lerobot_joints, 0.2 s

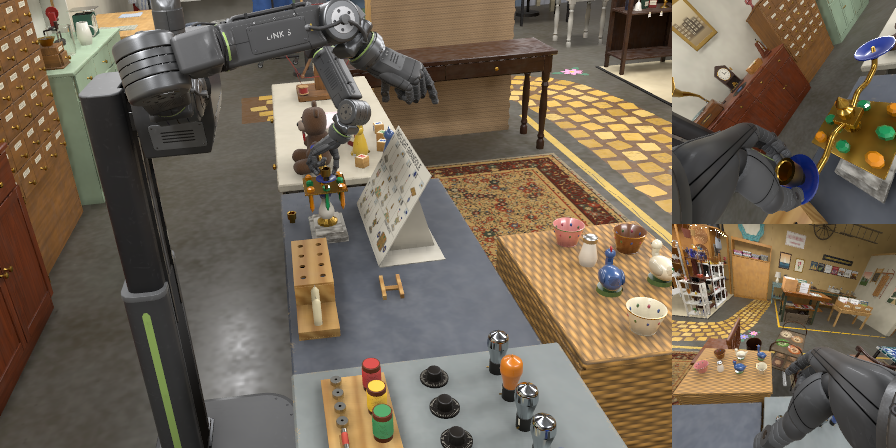R joints 3 113 9 111 101 -49 64, 503 -360 623, 21 44 -87, 90 -44 0, 53, tips 12 -5 104, 12 84 105, 5 37 62, -8 34 55, -18 33 50. L joints 97 32 -137 100 115 -76 -148, 374 223 257, 0 0 -100, 94 -35 0, 36, tips 12 -15 104, 20 -64 106, 5 -63 105, -9 -34 56, -18 -33 50. Torso joints 921. Base. Camera 286 -1462 961, 6 89 -46, 99 -10 -7
{"right_j1.pos": 3.5, "right_j2.pos": 112.8, "right_j3.pos": 8.9, "right_j4.pos": 111.0, "right_j5.pos": 100.6, "right_j6.pos": -49.1, "right_j7.pos": 63.9, "right_grip.pos": 65, "right_thumb_x.pos": 12.3, "right_thumb_y.pos": -4.8, "right_thumb_z.pos": 104.2, "right_index_x.pos": 12.3, "right_index_y.pos": 83.8, "right_index_z.pos": 105.1, "right_middle_x.pos": 5.2, "right_middle_y.pos": 36.8, "right_middle_z.pos": 62.0, "right_ring_x.pos": -8.2, "right_ring_y.pos": 34.0, "right_ring_z.pos": 55.3, "right_little_x.pos": -17.7, "right_little_y.pos": 32.6, "right_little_z.pos": 50.0, "left_j1.pos": 97.4, "left_j2.pos": 32.4, "left_j3.pos": -136.8, "left_j4.pos": 99.9, "left_j5.pos": 114.7, "left_j6.pos": -76.3, "left_j7.pos": -148.0, "left_grip.pos": 44, "left_thumb_x.pos": 12.0, "left_thumb_y.pos": -15.1, "left_thumb_z.pos": 104.2, "left_index_x.pos": 19.9, "left_index_y.pos": -63.7, "left_index_z.pos": 105.7, "left_middle_x.pos": 5.1, "left_middle_y.pos": -63.2, "left_middle_z.pos": 105.3, "left_ring_x.pos": -8.5, "left_ring_y.pos": -33.5, "left_ring_z.pos": 55.6, "left_little_x.pos": -18.1, "left_little_y.pos": -32.7, "left_little_z.pos": 50.2, "t1.pos": 920.8, "forward.pos": 0.0, "left.pos": 0.0, "turn_left.pos": 0.0}

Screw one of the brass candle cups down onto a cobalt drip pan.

{"right_j1.pos": 3.5, "right_j2.pos": 112.8, "right_j3.pos": 9.0, "right_j4.pos": 110.8, "right_j5.pos": 100.8, "right_j6.pos": -49.3, "right_j7.pos": 63.7, "right_grip.pos": 65, "right_thumb_x.pos": 12.1, "right_thumb_y.pos": -5.3, "right_thumb_z.pos": 104.2, "right_index_x.pos": 11.7, "right_index_y.pos": 83.0, "right_index_z.pos": 105.0, "right_middle_x.pos": 5.2, "right_middle_y.pos": 36.9, "right_middle_z.pos": 61.2, "right_ring_x.pos": -8.3, "right_ring_y.pos": 34.0, "right_ring_z.pos": 55.3, "right_little_x.pos": -18.0, "right_little_y.pos": 33.1, "right_little_z.pos": 49.4, "left_j1.pos": 97.0, "left_j2.pos": 36.5, "left_j3.pos": -136.0, "left_j4.pos": 97.6, "left_j5.pos": 121.9, "left_j6.pos": -73.4, "left_j7.pos": -139.7, "left_grip.pos": 44, "left_thumb_x.pos": 11.5, "left_thumb_y.pos": -14.6, "left_thumb_z.pos": 104.1, "left_index_x.pos": 19.9, "left_index_y.pos": -63.6, "left_index_z.pos": 105.7, "left_middle_x.pos": 5.0, "left_middle_y.pos": -63.6, "left_middle_z.pos": 105.4, "left_ring_x.pos": -8.6, "left_ring_y.pos": -33.4, "left_ring_z.pos": 55.6, "left_little_x.pos": -17.9, "left_little_y.pos": -32.7, "left_little_z.pos": 50.2, "t1.pos": 919.5, "forward.pos": 0.0, "left.pos": -0.1, "turn_left.pos": 0.0}
